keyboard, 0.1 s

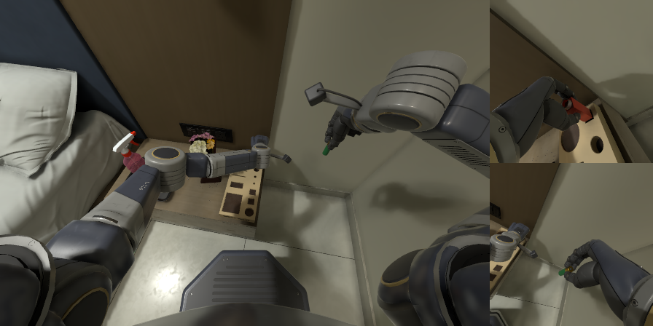R 215 329 297, 0 100 0, 31 0 95, 5, tips 15 37 124, 24 57 125, 7 58 125, -10 43 56, -22 42 51. L 73 652 532, -7 96 29, -18 27 -95, 21, tips 15 -27 124, 24 -63 125, 7 -63 125, -10 -43 56, -22 -42 51. Base. Head 0 54. Camera 757, 0 82 58, 100 0 0

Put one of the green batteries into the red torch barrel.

R> x5 L> d1 f1 s1 x15
